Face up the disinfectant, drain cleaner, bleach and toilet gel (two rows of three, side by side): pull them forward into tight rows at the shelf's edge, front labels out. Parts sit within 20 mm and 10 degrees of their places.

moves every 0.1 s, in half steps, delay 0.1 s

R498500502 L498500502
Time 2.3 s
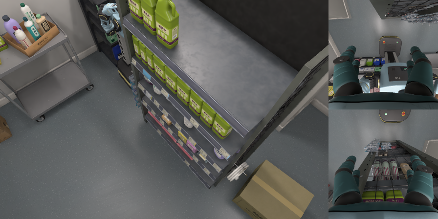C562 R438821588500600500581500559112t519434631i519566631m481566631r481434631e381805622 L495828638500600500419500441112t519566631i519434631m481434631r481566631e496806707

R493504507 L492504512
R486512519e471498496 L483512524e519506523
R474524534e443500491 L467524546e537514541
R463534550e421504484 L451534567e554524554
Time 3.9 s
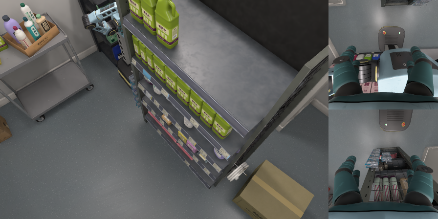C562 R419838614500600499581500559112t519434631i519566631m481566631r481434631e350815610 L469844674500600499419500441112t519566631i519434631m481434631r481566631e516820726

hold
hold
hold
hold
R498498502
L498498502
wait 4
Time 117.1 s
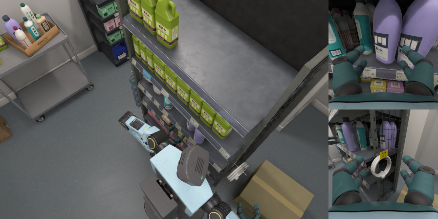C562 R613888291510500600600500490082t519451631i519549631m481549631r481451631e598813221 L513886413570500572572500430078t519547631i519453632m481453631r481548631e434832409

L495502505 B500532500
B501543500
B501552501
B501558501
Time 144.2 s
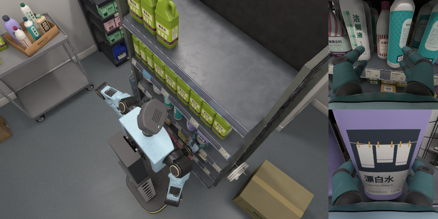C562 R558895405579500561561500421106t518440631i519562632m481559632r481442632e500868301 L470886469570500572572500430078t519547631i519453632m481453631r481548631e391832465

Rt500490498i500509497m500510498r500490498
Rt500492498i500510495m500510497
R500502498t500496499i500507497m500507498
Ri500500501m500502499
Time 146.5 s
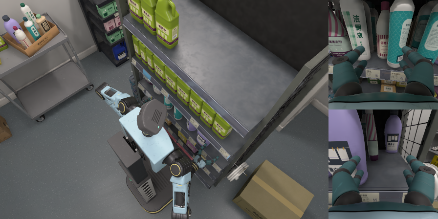C562 R569890376577500563563500423096t519444631i519556631m481556631r481444631e512851277 L470886469570500572572500430078t519547631i519453632m481453631r481548631e391832465

R627476551500508498500t500511501i500483502m500483502r500518502
R625482560500508500500t500503500i500494501m500494501r500506501
R624486566t500498499i500502499m500503499r500497499
R620490567500506502500t500494499
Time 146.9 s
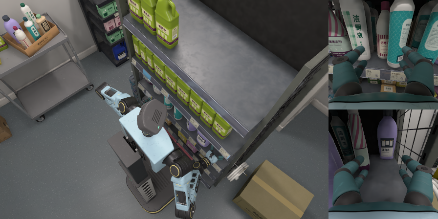C562 R589886383580499560560500420076t519453632i519545633m481545633r481456633e518858285 L470886469570500572572500430078t519547631i519453632m481453631r481548631e391832465

R616494568500506500500r500493499
R607496562
R593498556500504502500
R574498544498504502500
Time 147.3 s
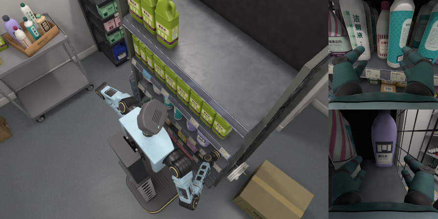C562 R608885394582499557558500418089t519447631i519552631m481552631r481448631e525867299 L470886469570500572572500430078t519547631i519453632m481453631r481548631e391832465

R556498533
R535498521
R519498510
hold
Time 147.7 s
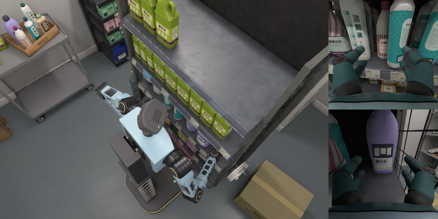C562 R618885400583500556556500417089t519447631i519552631m481553631r481447631e530869307 L470886469570500572572500430078t519547631i519453632m481453631r481548631e391832465

hold
hold
R508504509t500494500i500507500m500506500r500494500e512498510
R516508519
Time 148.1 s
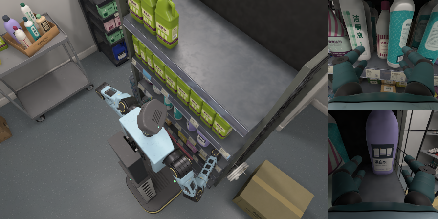C562 R619885401583500556556500417089t519447631i519552631m481553631r481447631e530869308 L470886469570500572572500430078t519547631i519453632m481453631r481548631e391832465

R524512526t500487499i500514499m500513499r500486499
R524514526i500510499
R518510519
Rt500498500r500497500
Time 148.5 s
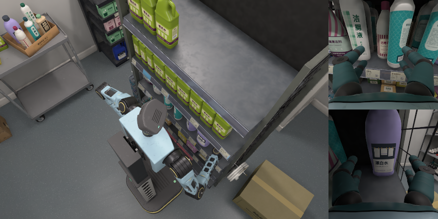C562 R622887404583500556556500417112t519435630i519564631m481564631r481436631e534869312 L470886469570500572572500430078t519547631i519453632m481453631r481548631e391832465

hold
hold
hold
R510498508
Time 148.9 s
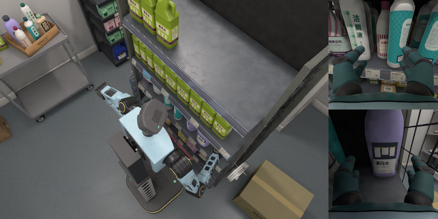C562 R623888406583500556556500417112t519433630i519567630m481567630r481432631e535869314 L470886469570500572572500430078t519547631i519453632m481453631r481548631e391832465

R522500518
R539512531
R551524540502502500500
R565536546
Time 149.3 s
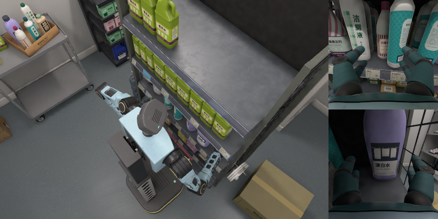C562 R627888409583500556556500417112t519433630i519567630m481567630r481432631e537869317 L470886469570500572572500430078t519547631i519453632m481453631r481548631e391832465

R572540544
R571530538
R566518533
R554506526
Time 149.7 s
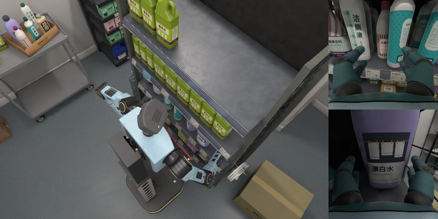C562 R638894416583499555555500417112t519433630i519567630m481567630r481432631e547866330 L470886469570500572572500430078t519547631i519453632m481453631r481548631e391832465

R542500518
R529498510m500501500
Ri500502499
Ri500504499m500503499
